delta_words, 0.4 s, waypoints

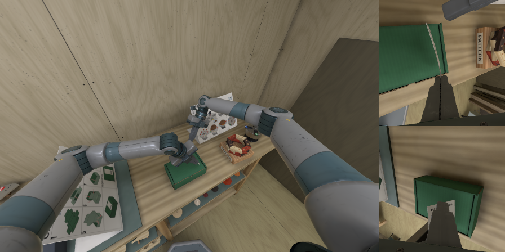R 2 592 504, -35 85 -40, 81 49 33, 0. L 34 605 379, 44 87 24, 76 -50 42, 0. Base. Camera 773, 0 67 74, 100 0 0

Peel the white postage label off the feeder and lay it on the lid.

R left 6 down 6 near 12 tipaway 0 open 1 L left 15 down 42 near 8 tipaway 0 open 1 B500500500
